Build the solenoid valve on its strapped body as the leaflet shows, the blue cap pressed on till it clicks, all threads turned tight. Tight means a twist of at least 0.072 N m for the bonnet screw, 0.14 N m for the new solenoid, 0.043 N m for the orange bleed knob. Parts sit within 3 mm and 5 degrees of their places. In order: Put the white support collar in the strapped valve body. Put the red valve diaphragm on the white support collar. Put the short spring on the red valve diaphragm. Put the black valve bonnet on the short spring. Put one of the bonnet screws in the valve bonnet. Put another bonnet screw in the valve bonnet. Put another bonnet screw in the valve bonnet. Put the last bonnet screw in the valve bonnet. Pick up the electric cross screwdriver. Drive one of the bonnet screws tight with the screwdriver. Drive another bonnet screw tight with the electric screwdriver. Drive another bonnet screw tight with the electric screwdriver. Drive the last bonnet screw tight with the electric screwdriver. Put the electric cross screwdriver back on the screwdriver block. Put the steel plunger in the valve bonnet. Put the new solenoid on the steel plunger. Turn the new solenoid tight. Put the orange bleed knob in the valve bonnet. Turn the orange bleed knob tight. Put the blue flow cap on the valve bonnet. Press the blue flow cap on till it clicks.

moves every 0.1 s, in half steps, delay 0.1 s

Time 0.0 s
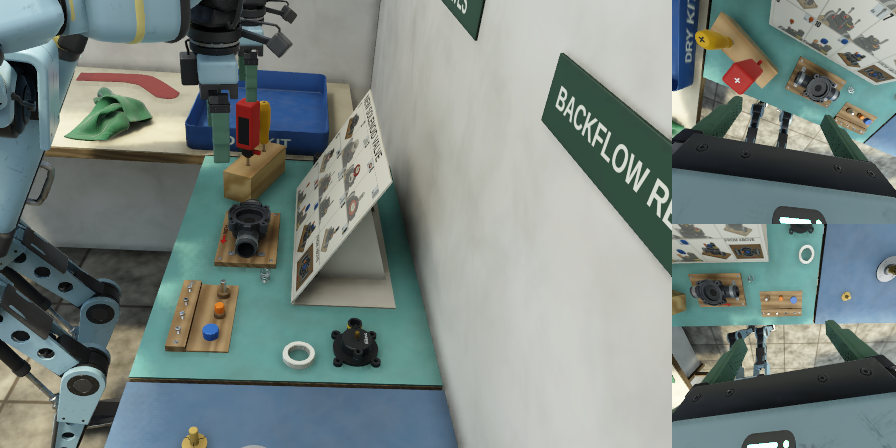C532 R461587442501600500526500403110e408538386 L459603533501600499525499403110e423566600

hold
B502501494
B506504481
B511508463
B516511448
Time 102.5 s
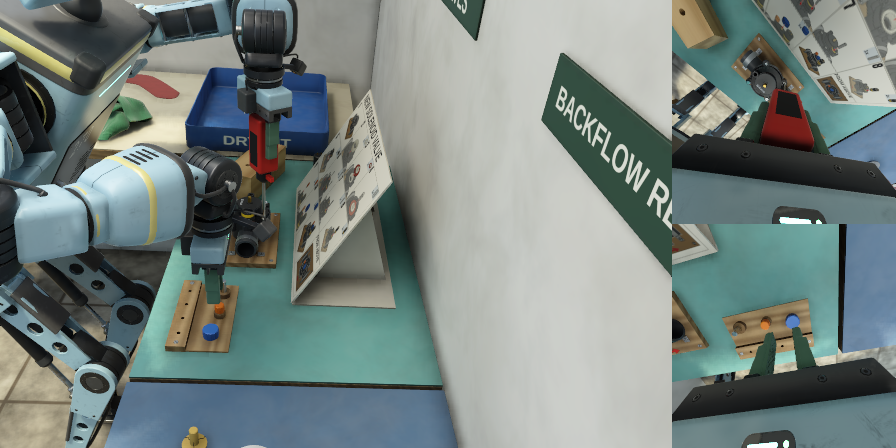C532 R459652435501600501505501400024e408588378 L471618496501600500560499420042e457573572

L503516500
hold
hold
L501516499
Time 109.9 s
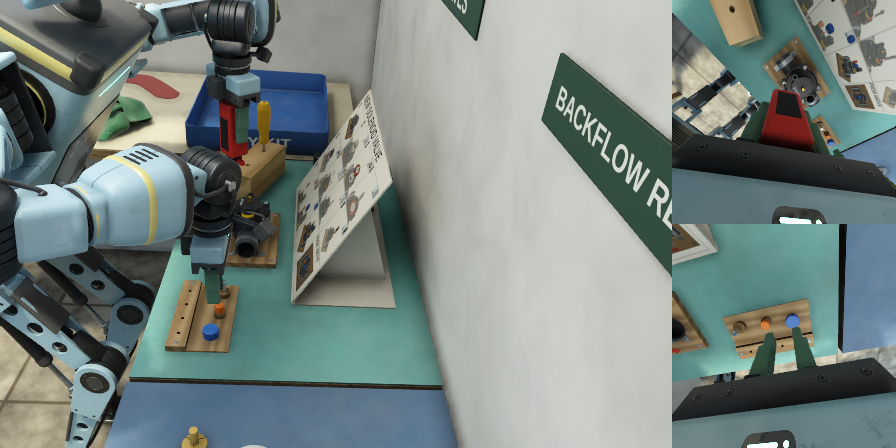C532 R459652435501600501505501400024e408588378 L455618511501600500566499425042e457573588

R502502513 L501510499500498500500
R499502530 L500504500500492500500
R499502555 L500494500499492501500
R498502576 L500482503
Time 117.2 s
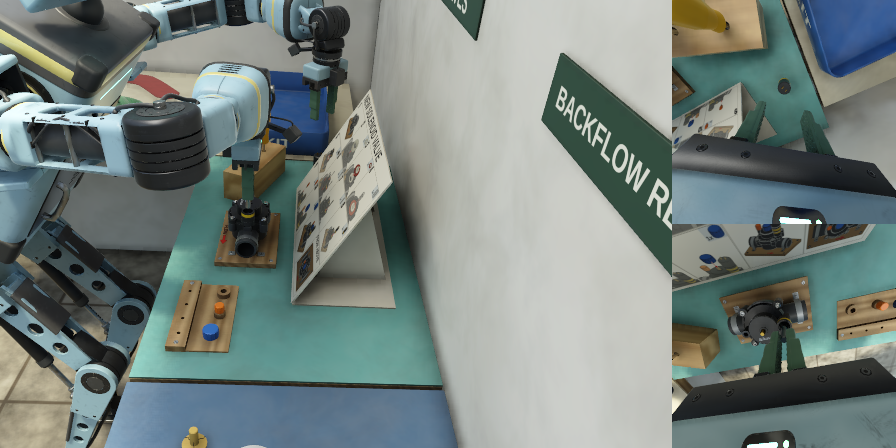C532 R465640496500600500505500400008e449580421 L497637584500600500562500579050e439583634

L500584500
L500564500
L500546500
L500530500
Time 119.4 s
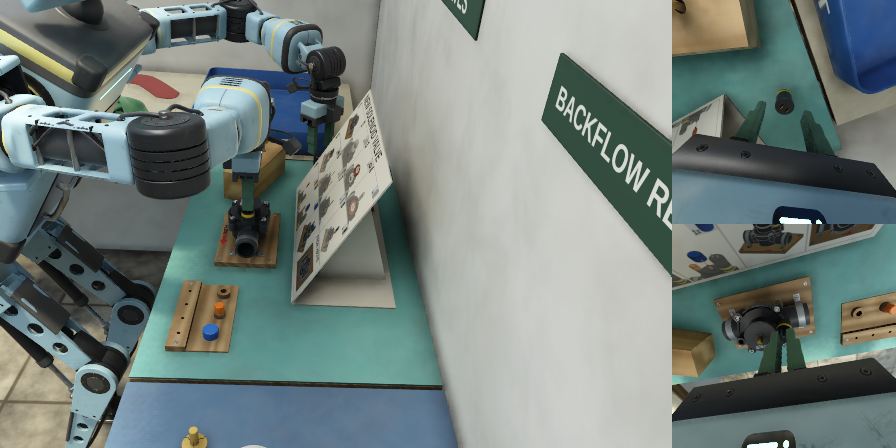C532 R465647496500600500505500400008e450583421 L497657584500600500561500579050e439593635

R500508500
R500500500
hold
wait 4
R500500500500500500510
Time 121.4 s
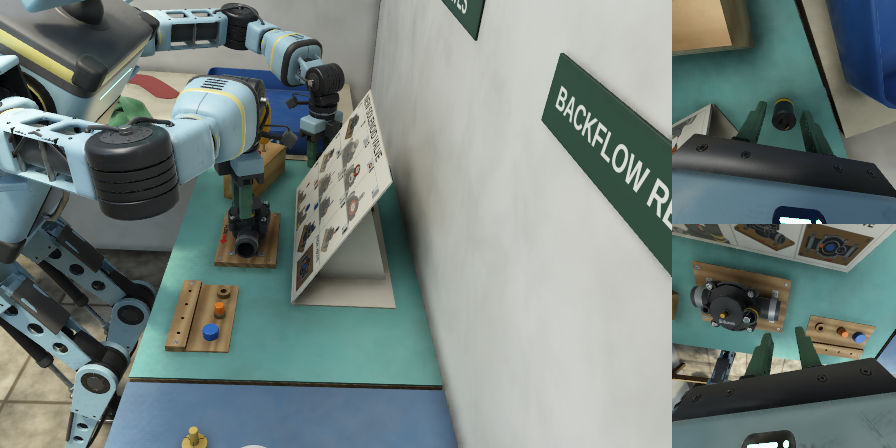C532 R464641479501600501548500412031e441583405 L497666584500600500562500579041e439598634

R492528405500428500500
R492528405500428500500 L500502500
R492528405500432500500e429518441
R492528405499436499500e426512447
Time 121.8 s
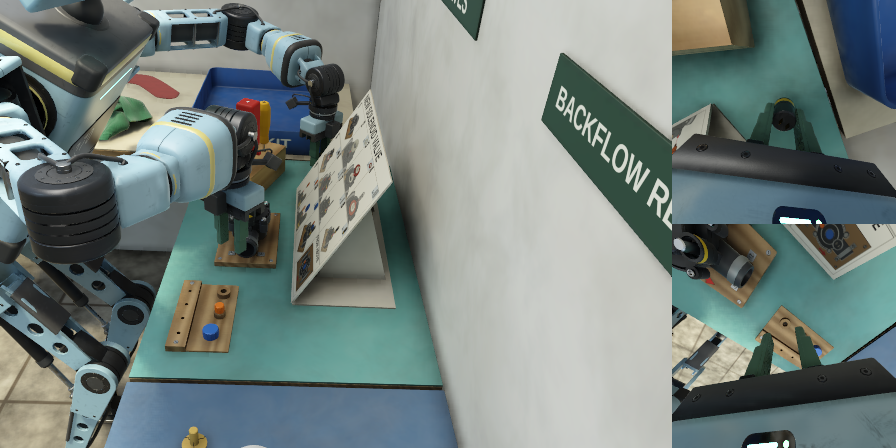C532 R462648456500600501588500453031e423589387 L497667584500600500562500579028e439598634

R492526411499446499500
R494522424499456501500
R495518439499468501500
R497514455499480499500
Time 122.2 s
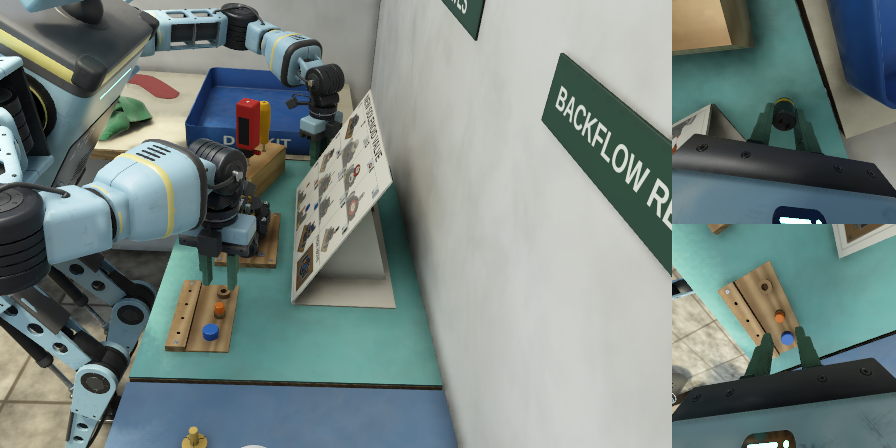C532 R460653438500600501599500488031e410592379 L497667584500600500562500579028e439598634

R498508470499490499500
R498504484500494500500
R500502494
hold
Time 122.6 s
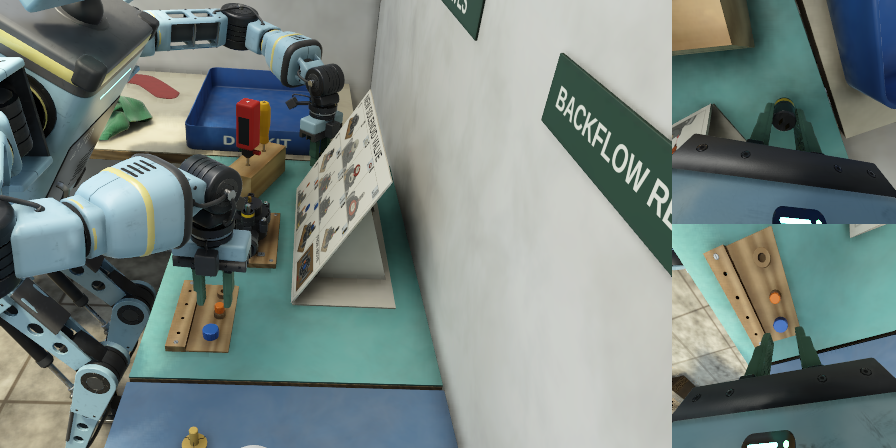C532 R460655433501600501600499496031e407593377 L497667584500600500562500579028e439598634

hold
L500490500500498500500
L500474500500496500500
L500446497500490500500
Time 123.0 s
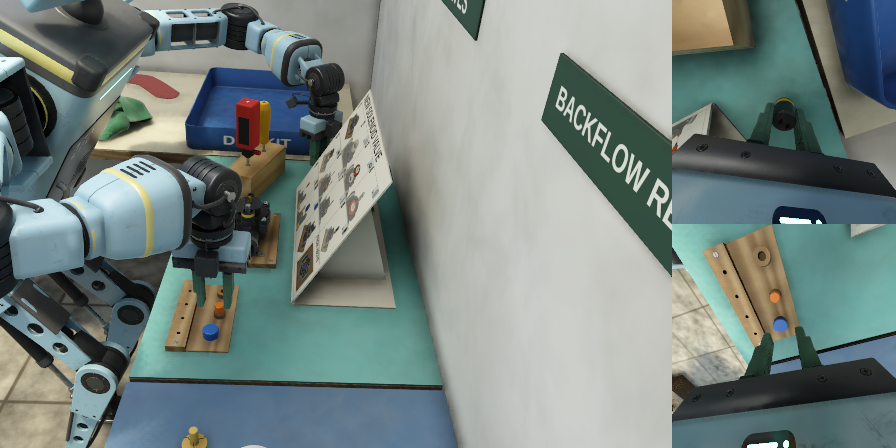C532 R460655433500600500600500496031e407593377 L497664584500600500560500580028e439597634

L496424493500484500500
L490410485500476500500
L484406476500468500500e499454499
L477416466500462500500
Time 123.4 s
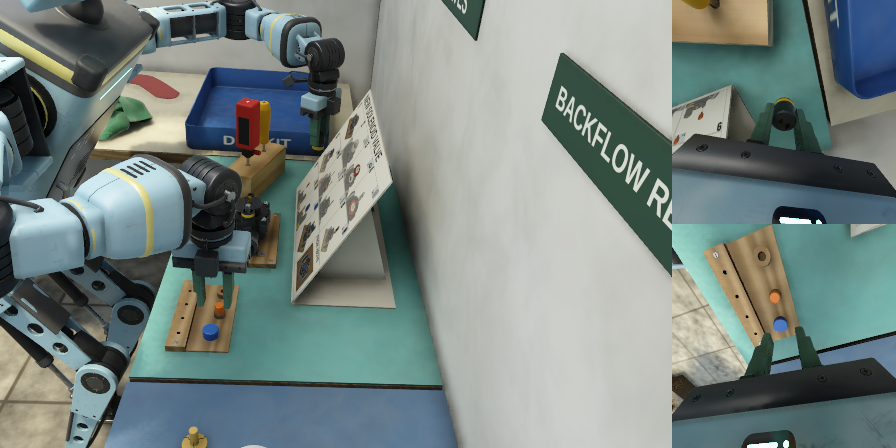C532 R460655433501600500600499496031e407592377 L495646581501600500545500589028e439589635

L473432456500458500500
L468452449501458501500
L465464447501460501500
L461478442500460500500
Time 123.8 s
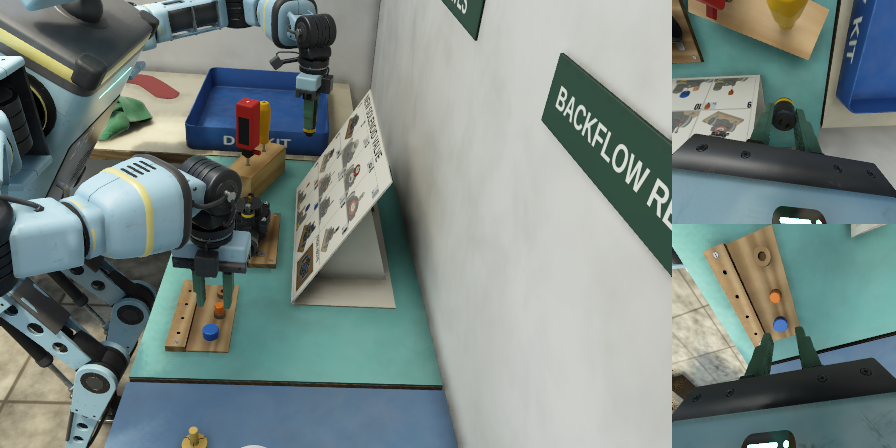C532 R460655433500600500600500496031e407592377 L488635570500600500516500599028e441583632

L460486435500458500500
L458494431499458501500
L458498426499458501500e521484464
L460498424500458500500
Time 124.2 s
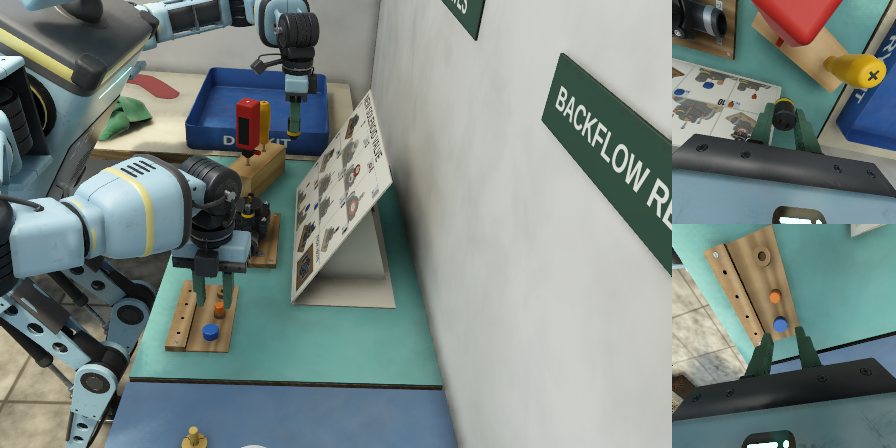C532 R460655433501600500600500496031e407593377 L479633556500600499485501599028e445581625

L462496421500458500500
L465498416500458500500
L468498413500458500500
L469498408500458500500
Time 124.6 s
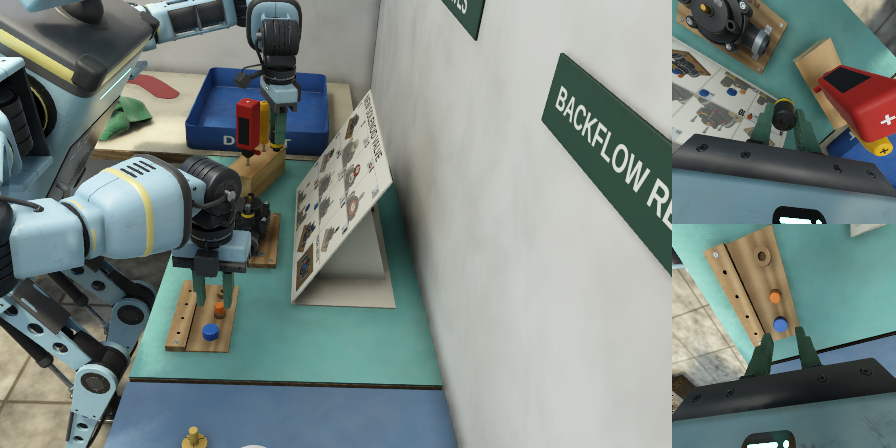C532 R460655433501600500600499496031e407593377 L471632537500600500455500589028e451578612

L472496403500458500500
L476496398499460499500e522484409
L480498397499464499500e516484406
L482498398500468500500e510486404
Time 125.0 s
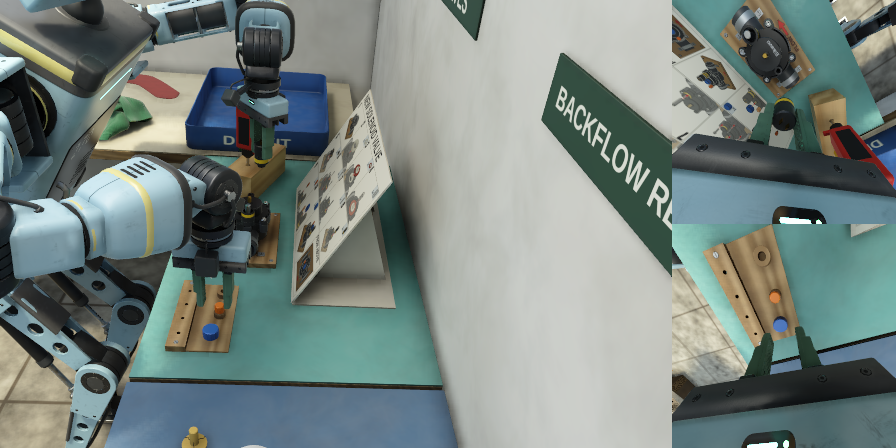C532 R460655433500600500600500496031e407593377 L466632516500600500431500572028e456575593

L485498401500470500500
L491506415499474499500
L494518432499480499500
L497526460500486500500
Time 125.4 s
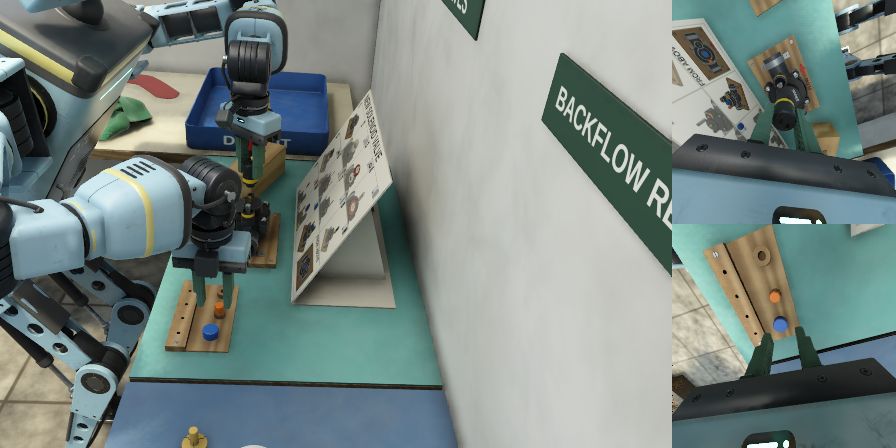C532 R460655433501600500600499496031e407593377 L464633497500600500418500558028e457574574

L500528483500492500500
R500500500 L501522496497496500500
L500514500
L499506501500500500500
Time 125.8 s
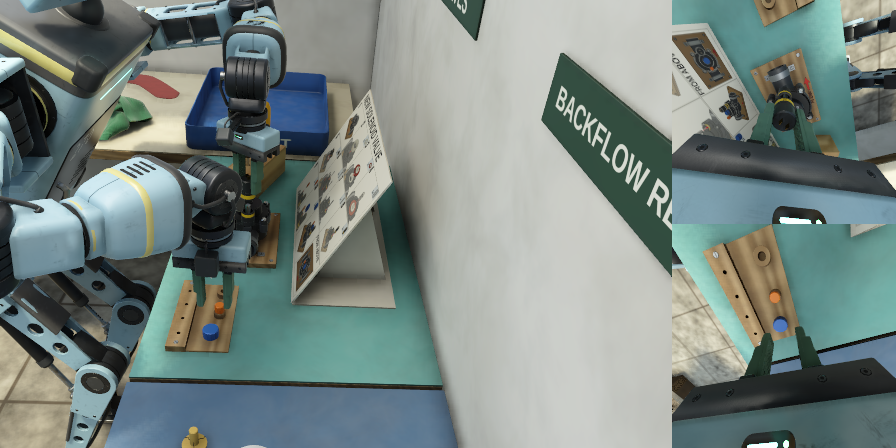C532 R460655433501600500600499496031e407593377 L464638495500600499416501554028e458577572

hold
L500498500
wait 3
L500502500
L500506500
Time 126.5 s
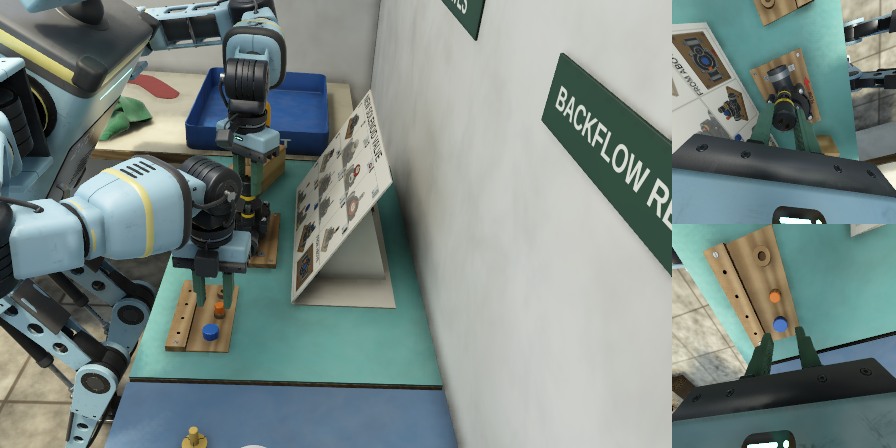C532 R460655433501600500600499496031e407593377 L463638495500600499416500554028e458577572

L500510500
L500510500
L500510500
L500510500
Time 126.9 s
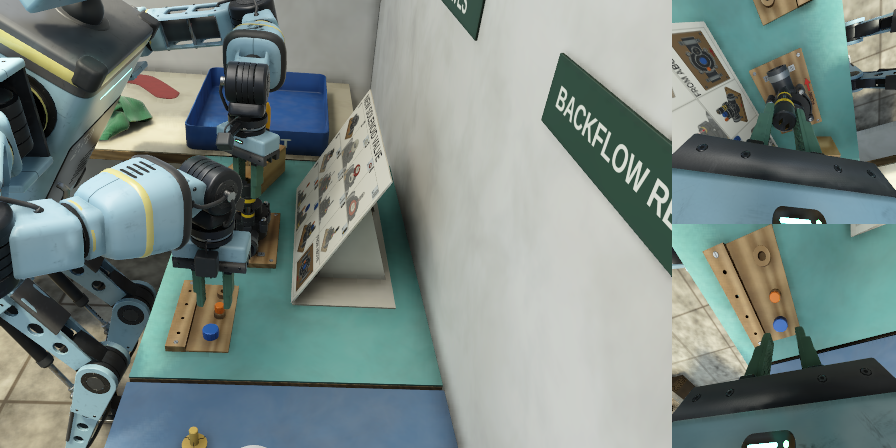C532 R460655433501600500600499496031e407593377 L463640495500600499416500554028e458578572

L500510500
L499510501
L499510501
L500510500
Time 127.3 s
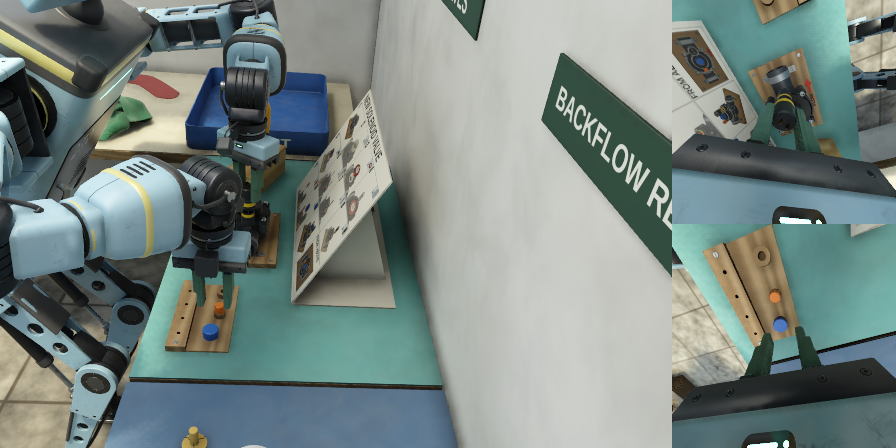C532 R460655433501600500600499496031e407593377 L463643495500600499416500554028e458579572

L500510500
L500510500
L500506500
L500500500
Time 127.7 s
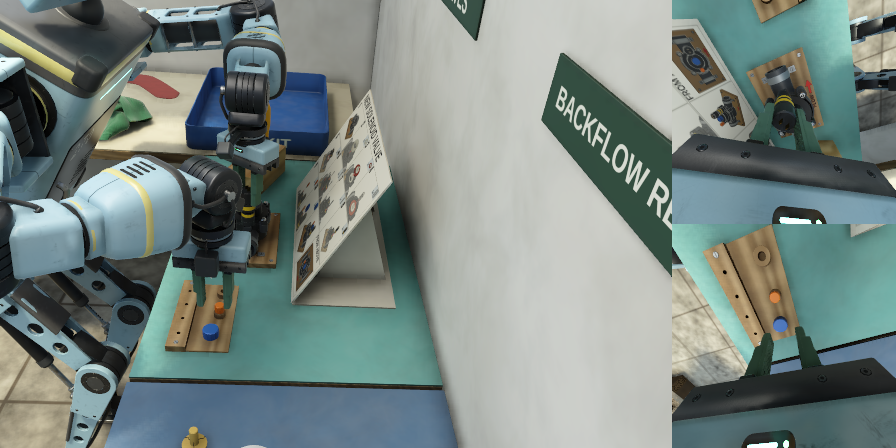C532 R460655433501600500600499496031e407593377 L463644495500600499416500554028e458580572

hold
hold
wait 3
L501500499500524500500
L501500499500550500500
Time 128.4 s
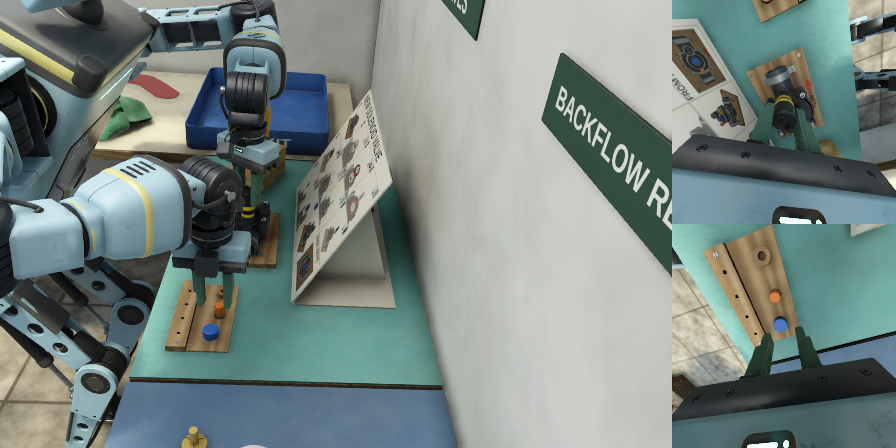C532 R460655433501600500600499496031e407593377 L463644495500600499420500560028e458580572

L501500499500578500500
L499500499500598500500
L499500499500608500500
L499500499500612500500
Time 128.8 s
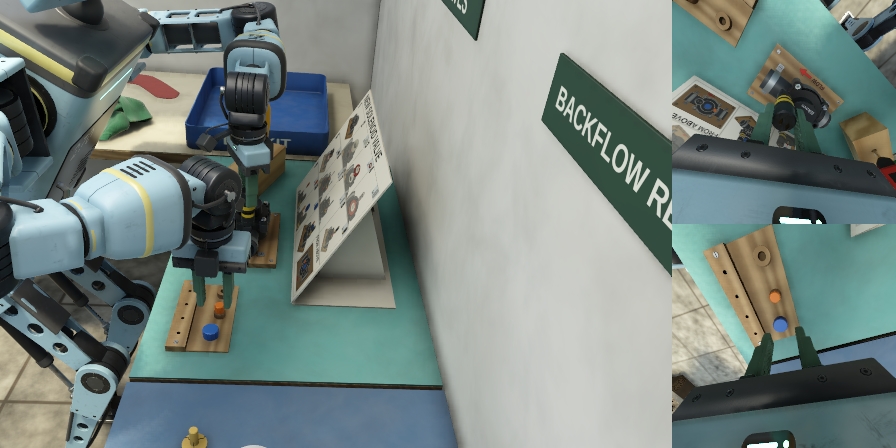C532 R460655433501600500600499496031e407593377 L463644495500600499465501594028e458582572

L499500499500612500500
L499500499500610500500
L499502499500612500500
L499502499500612500500e500500500
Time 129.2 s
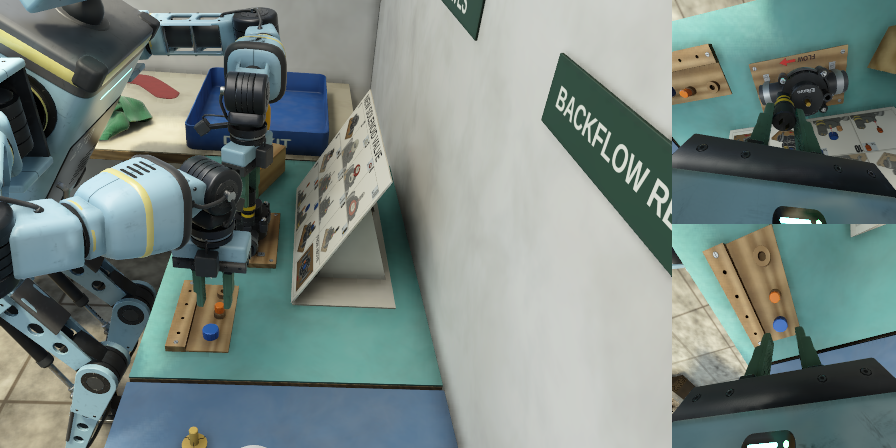C532 R460655433501600500600499496031e407593377 L463644495500600499555500584028e459585573

L499500499500610500500
L500500500500610500500
L499500501500612500500
L499500501500612500500
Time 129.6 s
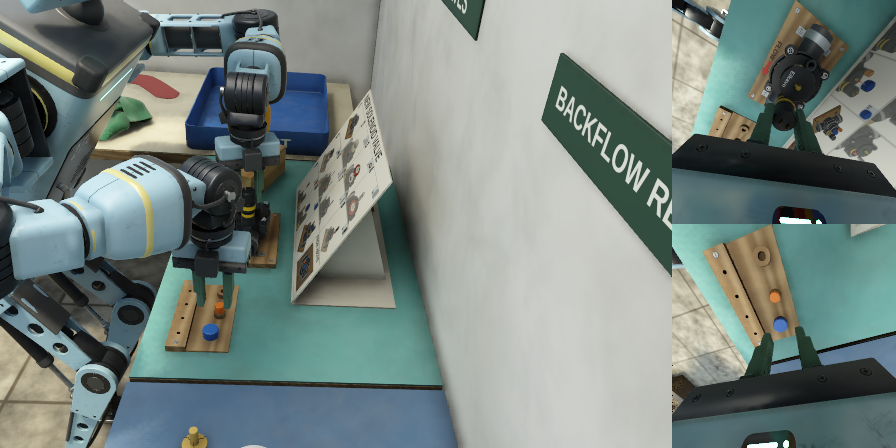C532 R460655433501600500600499496031e407593377 L463644495500600499596500526028e459585573

L500502500501612501500
L500502500501610501500
L500500500500610500500
L500500500500612500500
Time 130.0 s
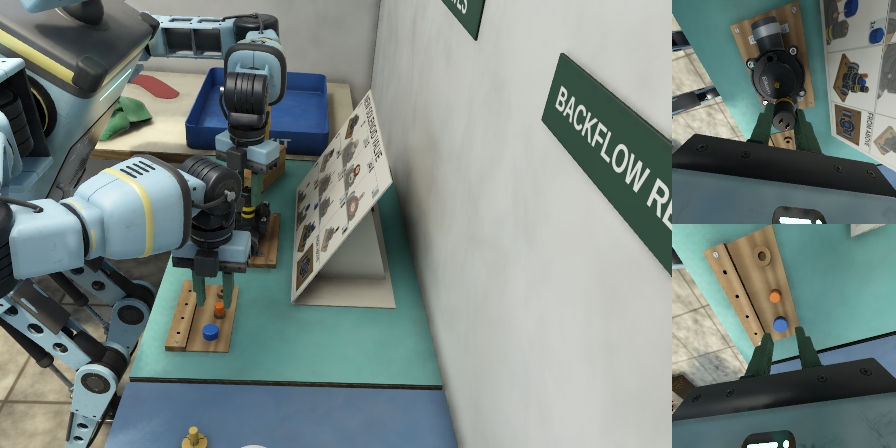C532 R460655433501600500600499496031e407593377 L463644495500600499578499438028e459588573

L500500500500612500500
L500500500500610500500e500500500
L500500500500610500500
L501500501500612500500
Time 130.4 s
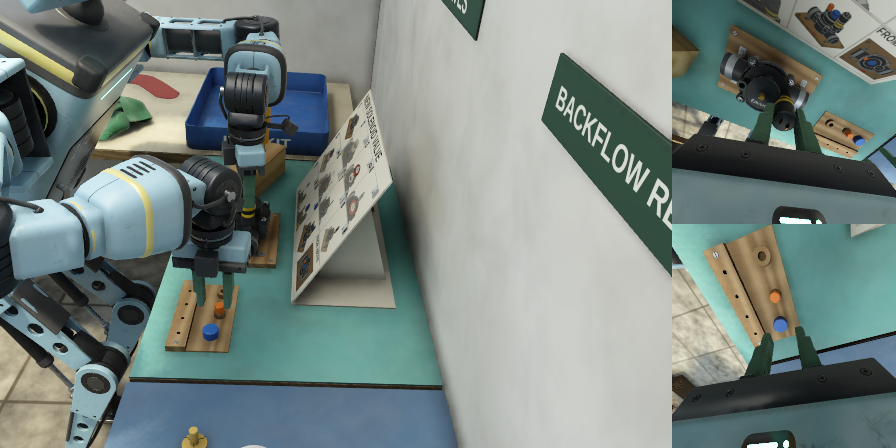C532 R460655433501600500600499496031e407593377 L463644495500600499507499400028e459589573

L501500501500612500500
L500500500500610500500
L501500499500610500500
L501500499500608500500
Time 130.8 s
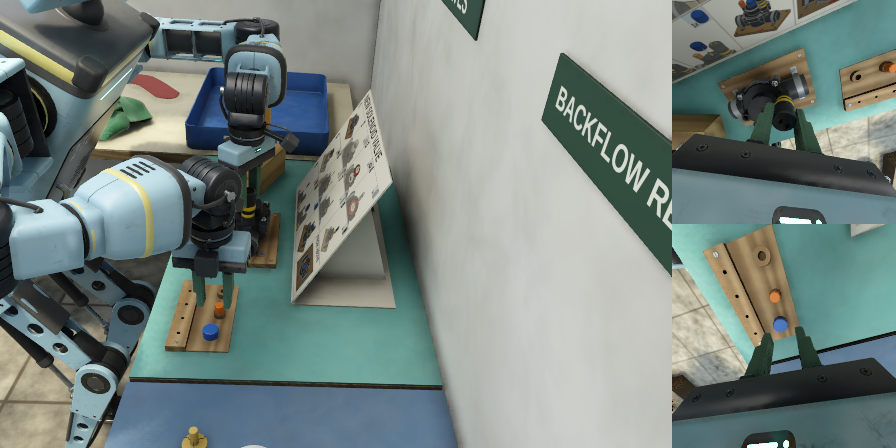C532 R460655433501600500600499496031e407593377 L463644495500600499431499427028e459590573

L501500499500588500500e500498497
L501500499500564500500
L501500499500534500500
L501500499500512500500
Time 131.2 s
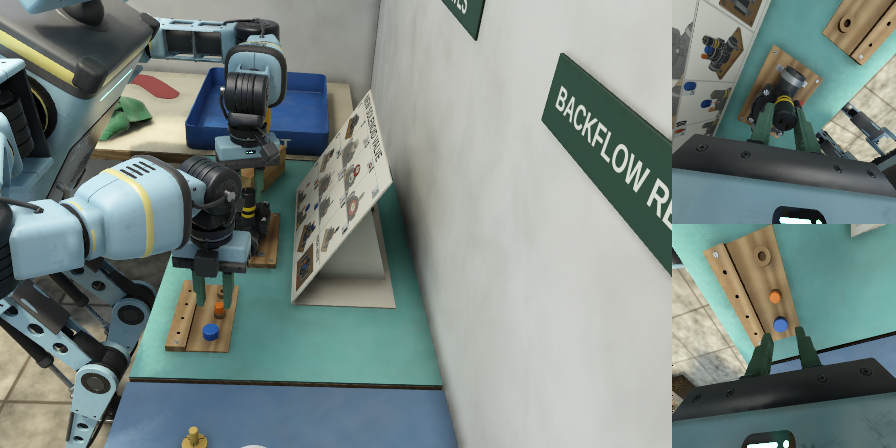C532 R460655433501600500600499496031e407593377 L463644495500600499405500467028e459590573

hold
hold
L501502499500498500510
L501502499500498500509
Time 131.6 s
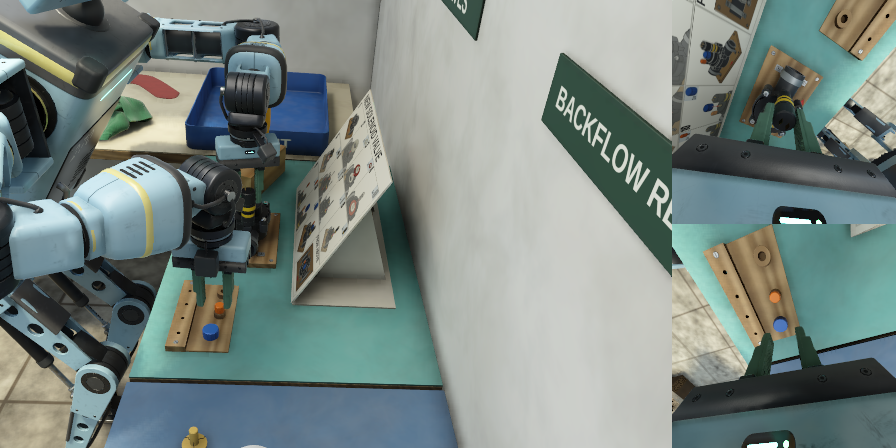C532 R460655433501600500600499496031e407593377 L463644495500600499405500470030e459590573

hold
hold
L499500501500496500500
L499500501500476500500
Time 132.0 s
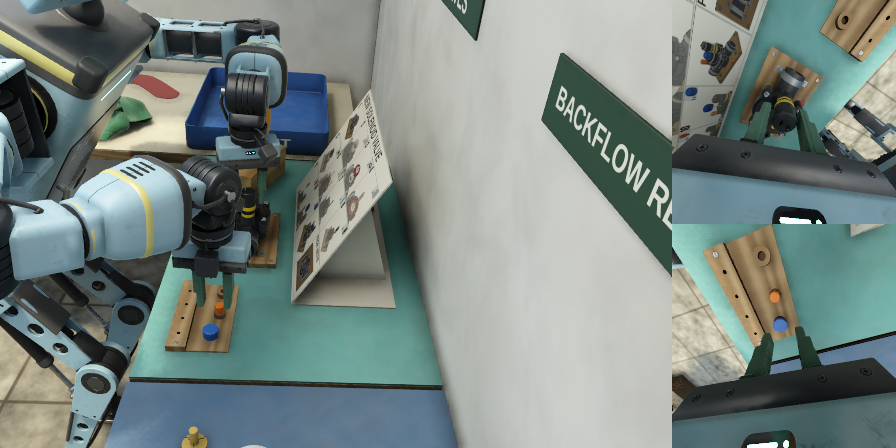C532 R460655432501600500600499496031e407593377 L463645495500600499405500469037e459590573

L500500500500452500500
L500500500500422500500
L500500500500398500500
L500500500500388500500
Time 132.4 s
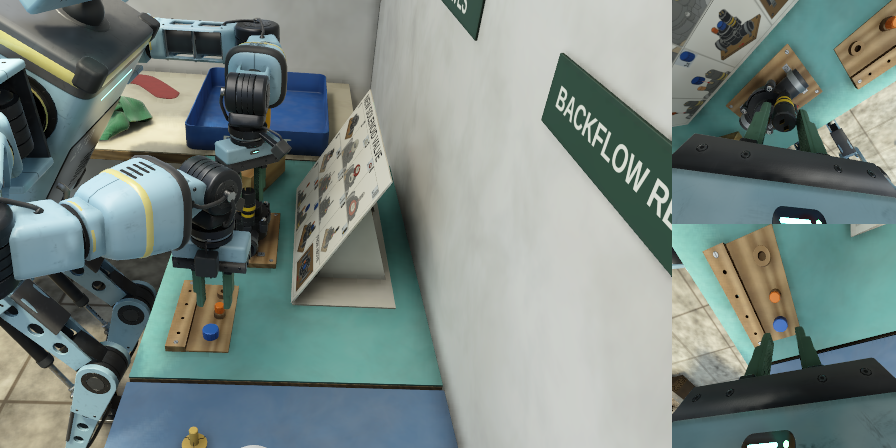C532 R460655433501600500600499496031e407593377 L463645495500600499435499424037e459590573

L500500500500386500500
L500500500500384500500e499486499
L500500500500384500500
L500498500500386500500
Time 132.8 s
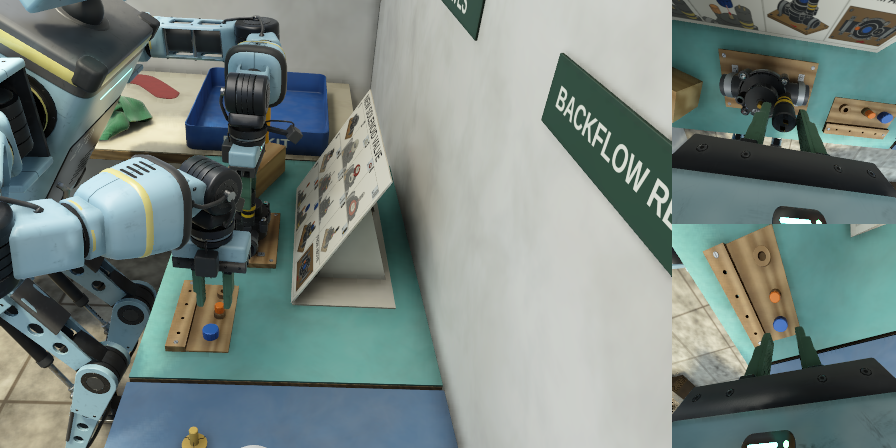C532 R460655433501600500600499496031e407593377 L463644495500600499505499400037e459589573

L499500499500386500500
L499500499500386500500
L500500500500384500500
L500500500500384500500
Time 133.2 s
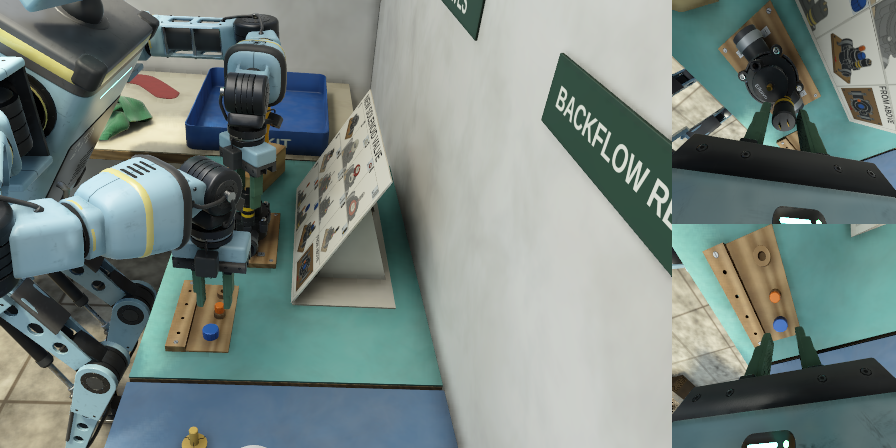C532 R460655433501600500600500496031e407593377 L463645495500600499585500447037e459588573

L500500500500386500500
L500500500500386500500
L501500501501386499500
L500500500501386499500e499486499
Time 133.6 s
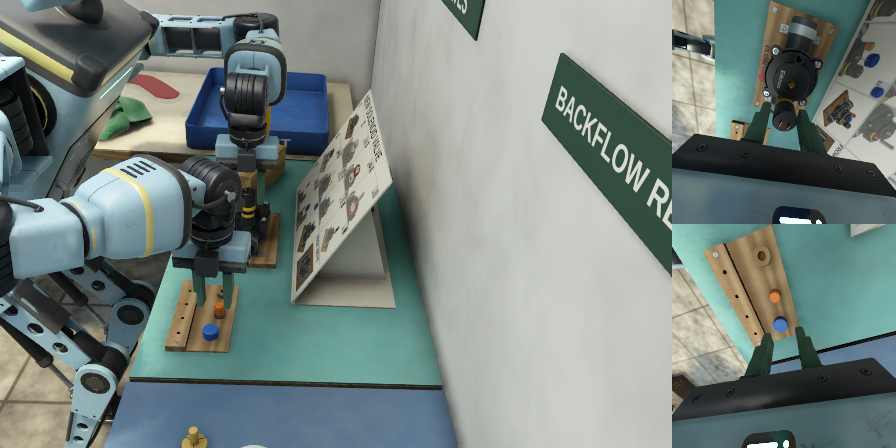C532 R460655433501600500600499496031e407593377 L463645495500600499598500519037e459587573

L500500500500384500500
L500500500500384500500
L500500500500386500500
L500500500500386500500
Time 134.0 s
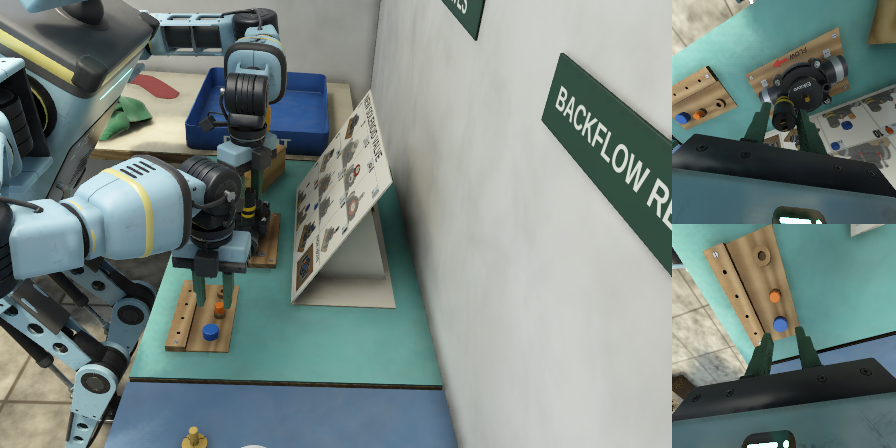C532 R460655433501600500600499496031e407593377 L463645495500600500540501592037e459585572

L500500500500384500500
L500500500500384500500
L500500500501386499500
L501500501501386499500
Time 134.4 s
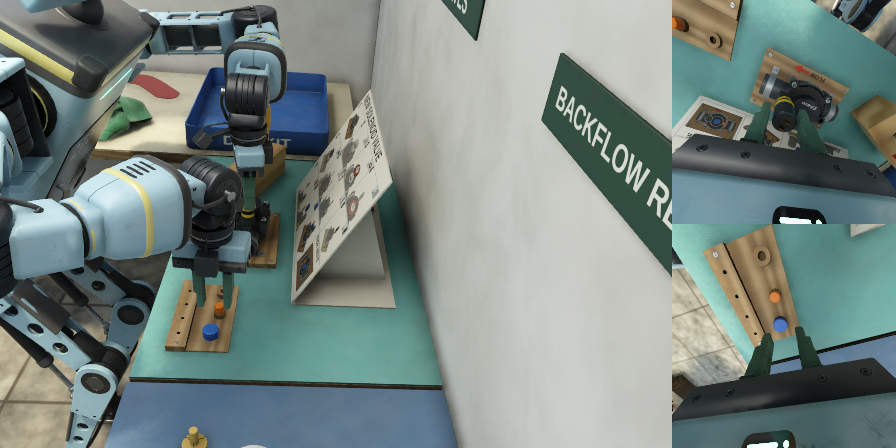C532 R460655433501600500600499496031e407593377 L463645495500600500457500590037e459583572

L500500500500390500463e499480499
L500500500500418500500
L500498500500452500500
L501498499500478500500
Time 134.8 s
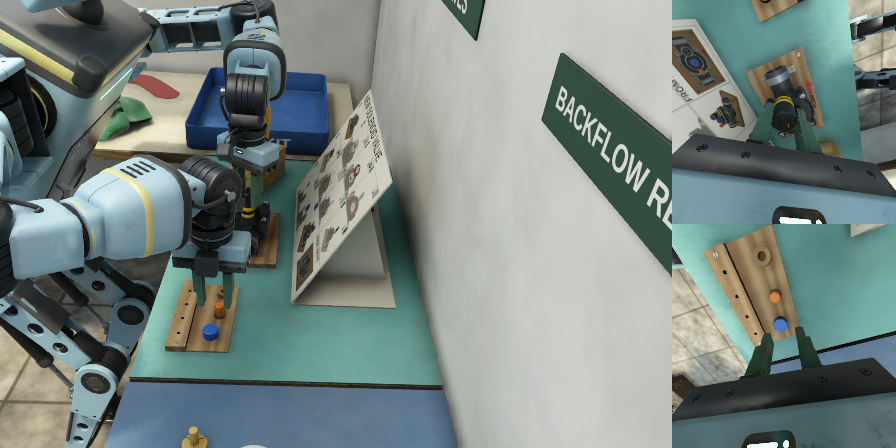C532 R460655433501600500600499496031e407593377 L463645495500600500413500549028e458580572

L501498499500498500500
L501498499500522500500
L501498499500548500500
L501498499500580500500
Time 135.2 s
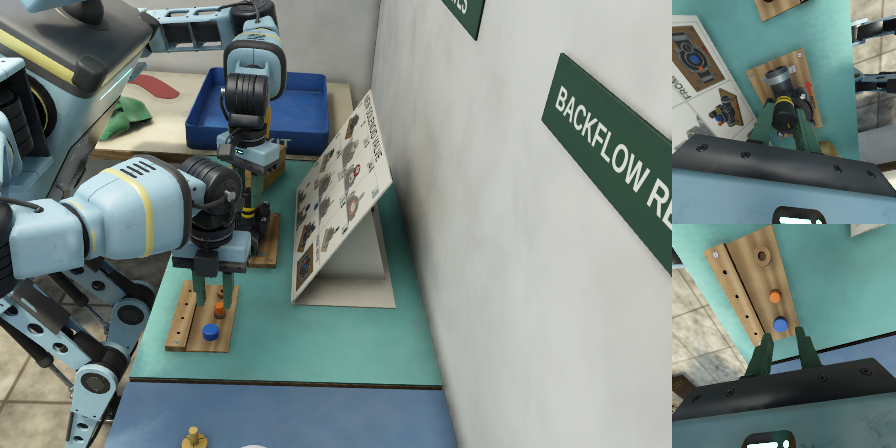C532 R460655433501600500600499496031e407593377 L463645495500600500417500556028e458580572

L501500499500602500500
L500498500500612500500
L500498500500616500500
L499498499500614500500
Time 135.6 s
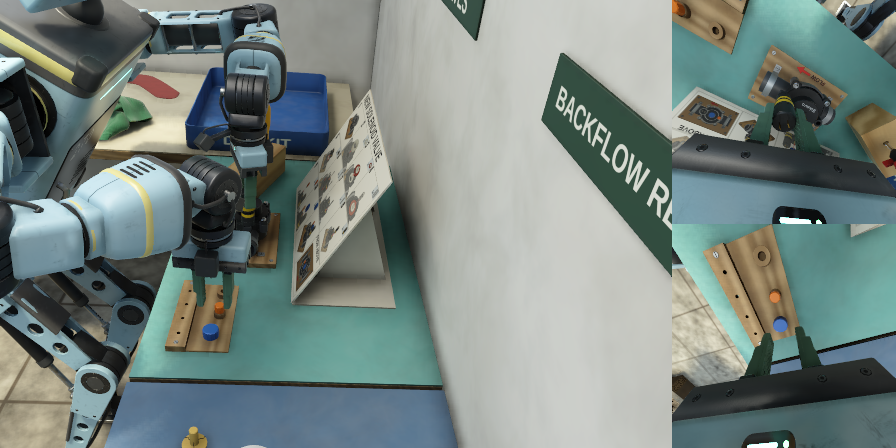C532 R460655432501600500600500496031e407593377 L463645495500600500489500599028e459583572

L499500499500612500500
L499498499500614500500
L499498499500614500500
L499498499501614501500
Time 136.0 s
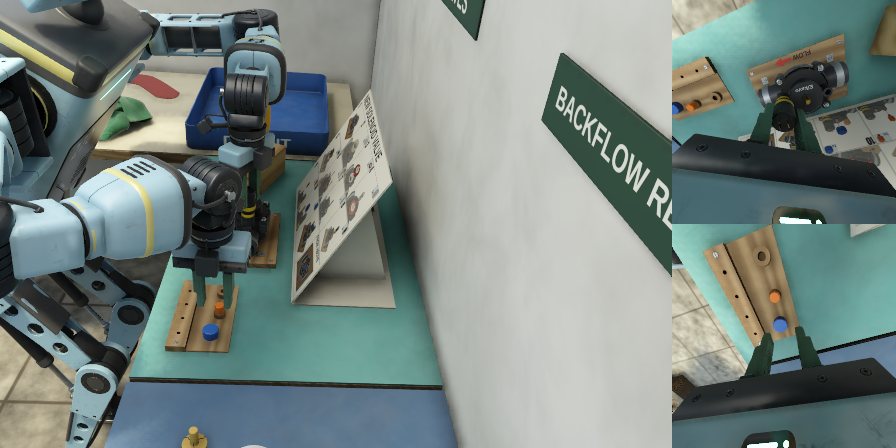C532 R460655433501600500600500496031e407593377 L463645495501600499558500581028e459585572

L500498500501614501500e500502500
L500498500500614500500
L500500500500612500500
L500498500501612501500
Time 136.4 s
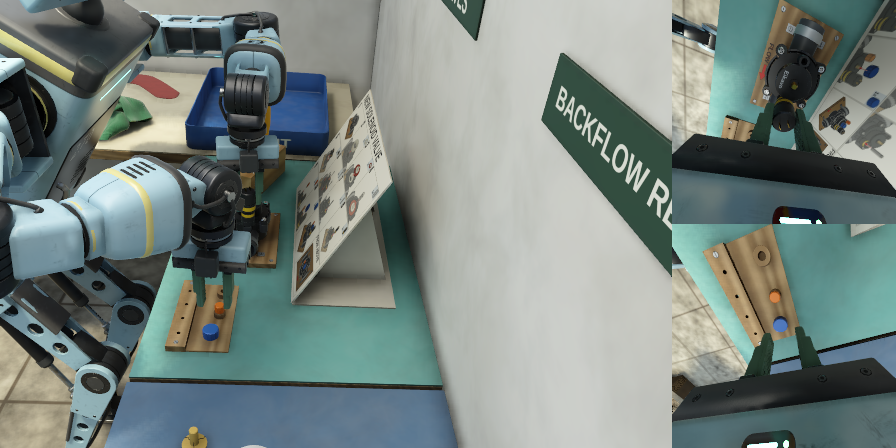C532 R460655432501600500600500496031e407593377 L463645495501600499600499499028e459587573

L500498500501614501500
L500498500501614501500
L500498500501614501500e500502500
L500498500501614501500
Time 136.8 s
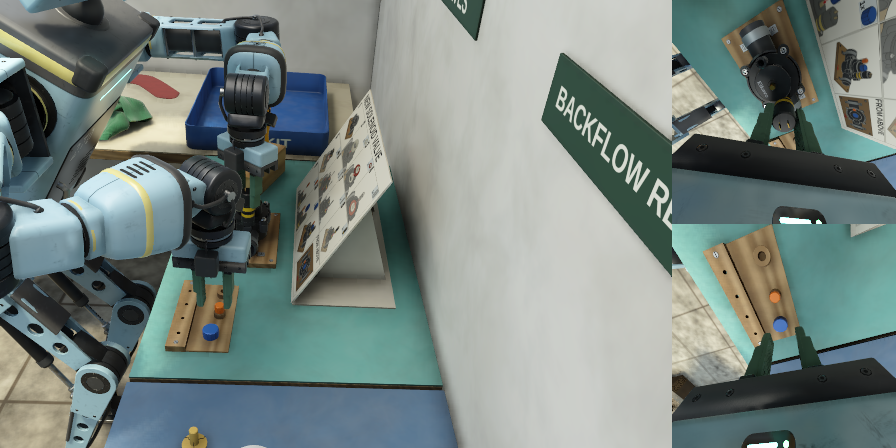C532 R460655433501600500600499496031e407593377 L463645495500600499573499432028e459589573

L500498500501612501500
L500498500501612501500
L500500500501614501500
L500500500500614500500e500498497
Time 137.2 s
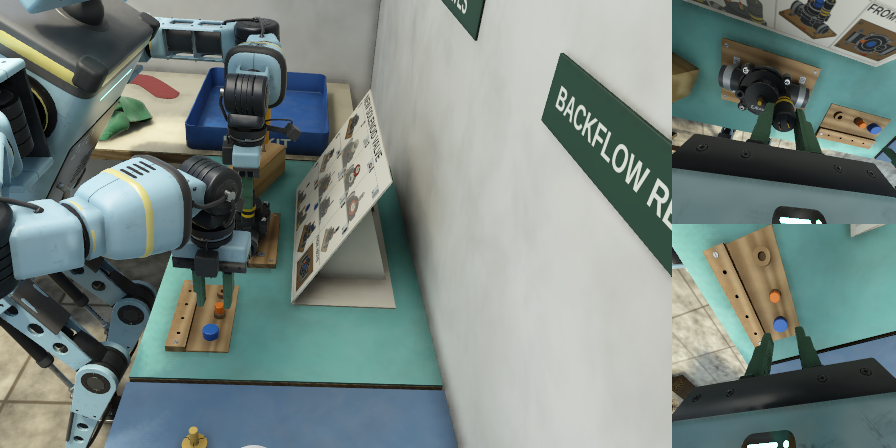C532 R460655433501600500600499496031e407593377 L463645495500600499487499401028e459590573

L500500500501614499500
L500500500501612499500
L501500499500608500500
L501498499501590499500
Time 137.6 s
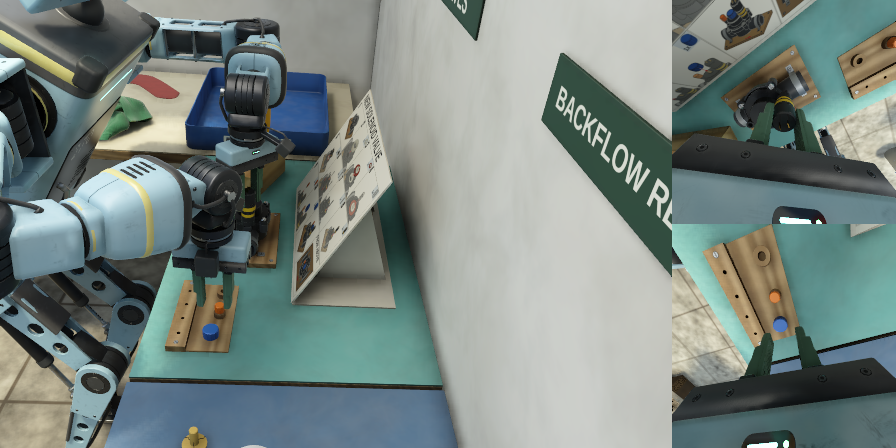C532 R460655433501600500600499496031e407593377 L463645495500600499418499442028e459590573

L501498499501566499500
L500498500500536500500
hold
hold
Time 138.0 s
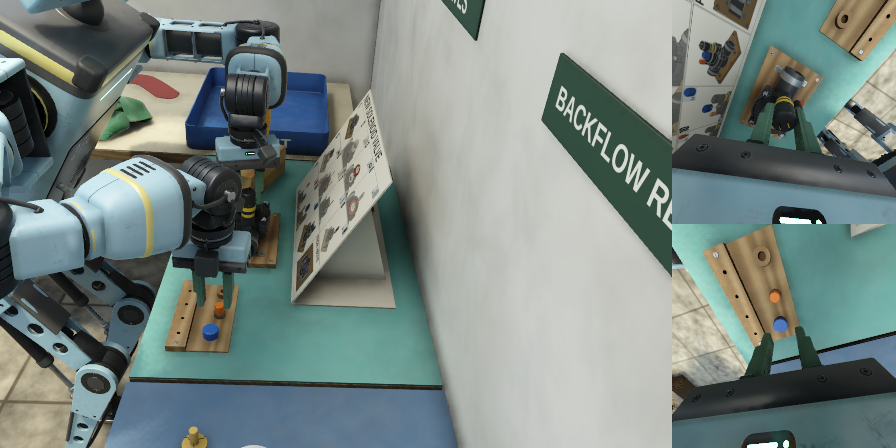C532 R460655432501600500600499496031e407593377 L463645495500600499404500470028e459591573

hold
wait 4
L501496499501500499510
L501496499501500499509
hold
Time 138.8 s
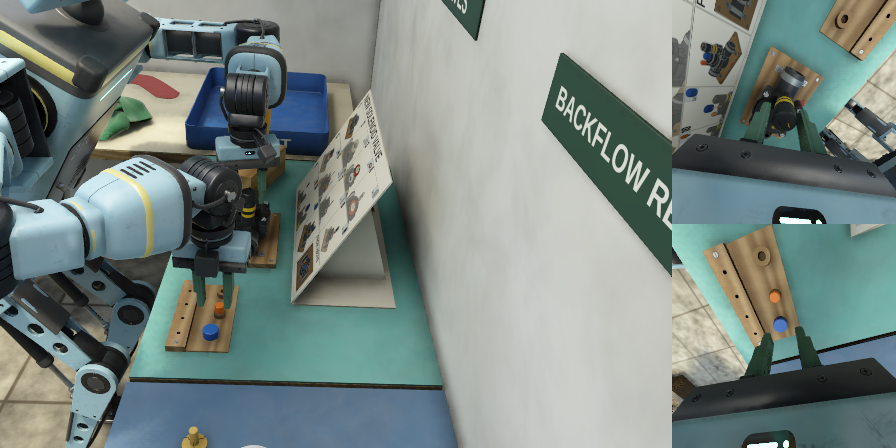C532 R460655433501600500600499496031e407593377 L463644495501600499404500470037e459590572

L499502501
L499502501500488500500
L500500500500464500500
L500500500500436500500
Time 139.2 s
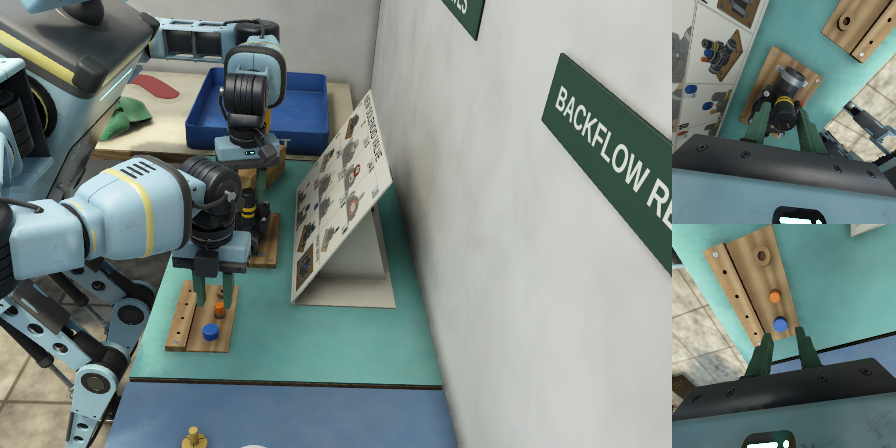C532 R460655433501600500600499496031e407593377 L463645495501600500407500464037e459590573

L500500500500408500500
L500500500500392500500e499490501
L500500500500386500500
L500500500499384499500
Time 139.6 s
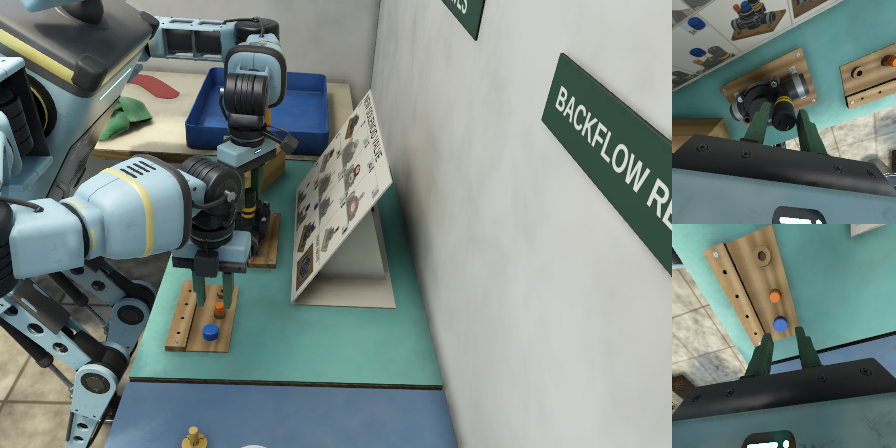C532 R460655433501600500600499496031e407592377 L463644495500600500462500408037e459589572

L499502501500384500500
L500500500500386500500
L500500500500386500500
L500500500499386499500
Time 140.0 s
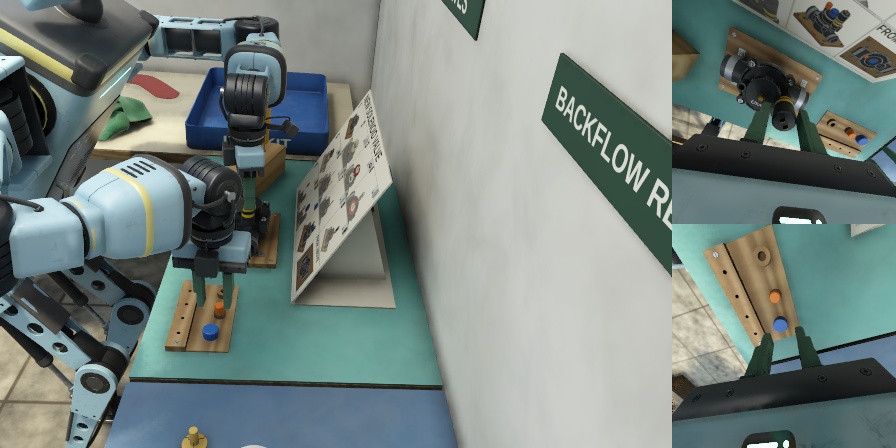C532 R460655433500600500600500496031e407592377 L463645495500600500545500411037e459589573

L500500500499384499500
L499500499500384500500e500490497
L500500497500386500500
L500498500500386500500
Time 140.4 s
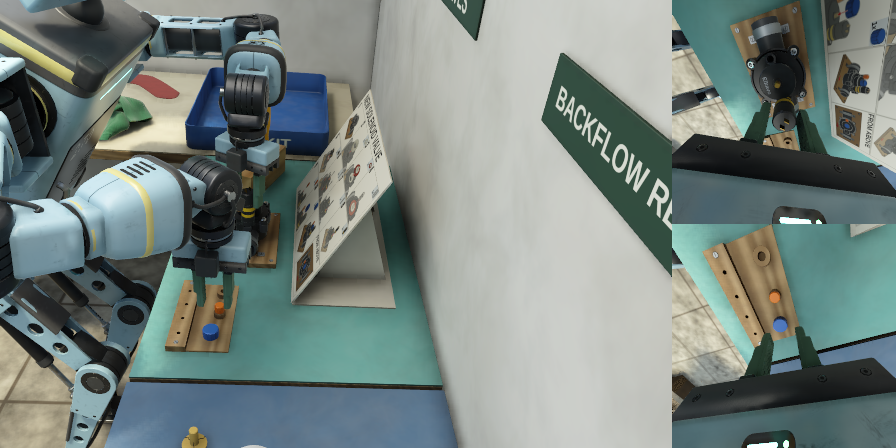C532 R460655433500600500600500496031e407593377 L463645495500600499594500466037e459588573

L501498501500386500500
L501500501500386500500
L501500499500384500500
L499500499500384500500
